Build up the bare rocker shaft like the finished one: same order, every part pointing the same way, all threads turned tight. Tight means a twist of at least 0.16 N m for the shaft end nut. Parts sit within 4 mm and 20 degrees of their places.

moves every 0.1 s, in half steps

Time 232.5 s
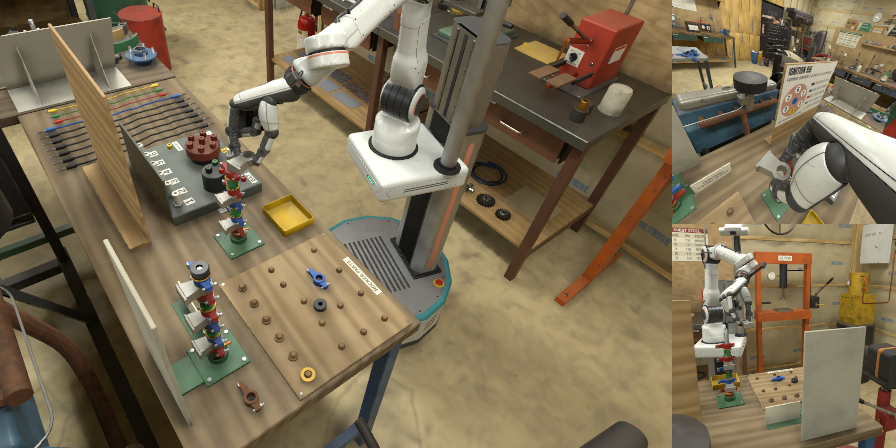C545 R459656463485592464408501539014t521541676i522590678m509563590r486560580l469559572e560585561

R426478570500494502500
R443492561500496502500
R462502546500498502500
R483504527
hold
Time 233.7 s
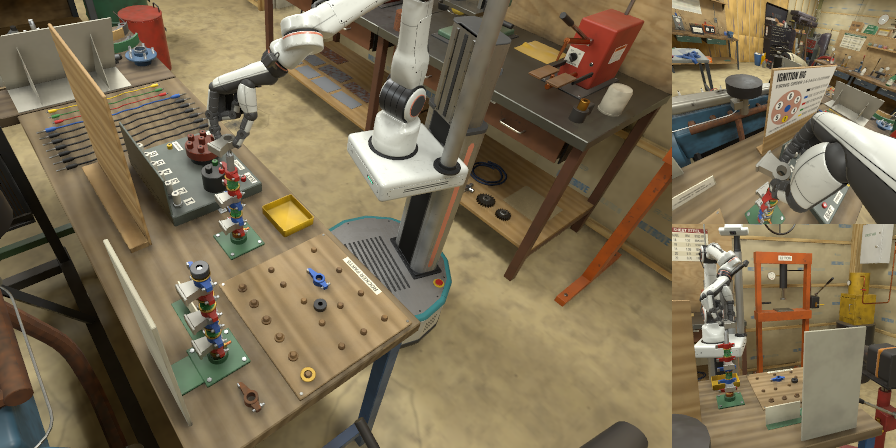C545 R448655475486592464407500536014t521541676i522590678m509563590r486560580l469559572e561585564

R502498502
hold
hold
R502514502
R500530500
R500536500
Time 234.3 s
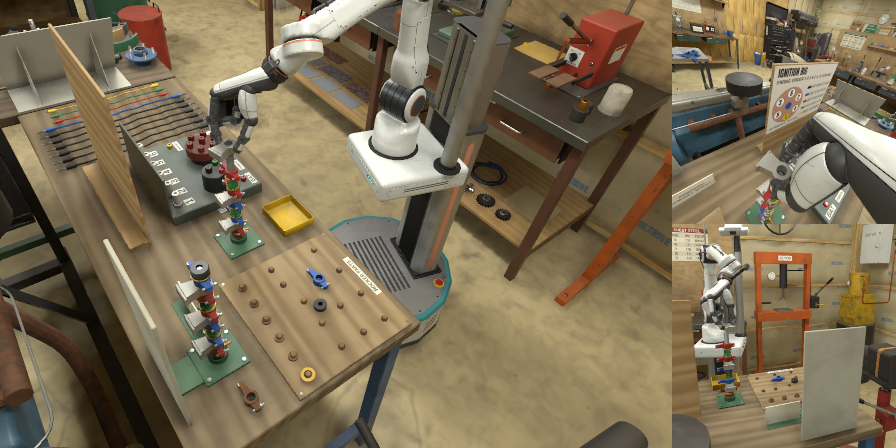C545 R448659475486592464407500536014t521541676i522590678m509563590r486560580l469559572e561585564

R502528502
R502520504500504500500
R502518504500512500500
R504524500500522500500
R504528500500528500500
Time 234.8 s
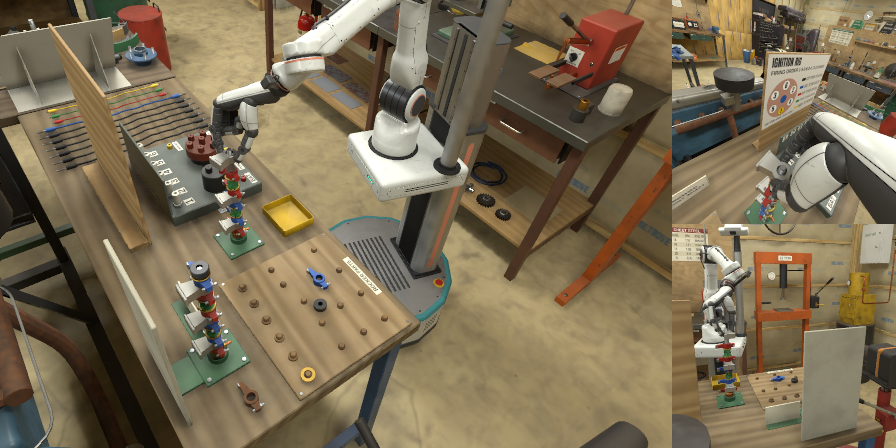C545 R448667475482592466411500546014t521541676i522590678m509563590r486560580l469559572e559585561

R504528500500528500500
R504526500500526500500
R504520500500518500500
R502518502500508500500
R502508502
